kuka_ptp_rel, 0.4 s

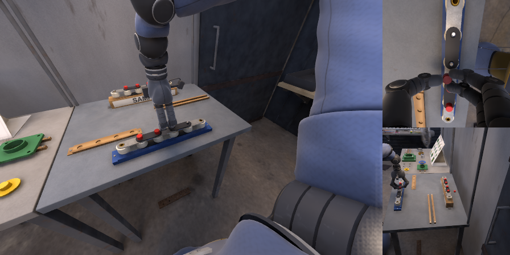R joints 142 35 -113 133 -67 35 8, 520 -114 83, 2 1 -100, -100 1 -2, 8, tips 0 -18 158, 15 14 160, -15 11 159. Torso joints 408. Base. Camera 130 -41 384, 69 -33 -64, -43 -90 0

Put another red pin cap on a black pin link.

PTP_REL {A1 0.06, A2 0.53, A3 0.19, A4 0.95, A5 -0.13, A6 0.15, A7 -0.35}
GRIP(0.0)
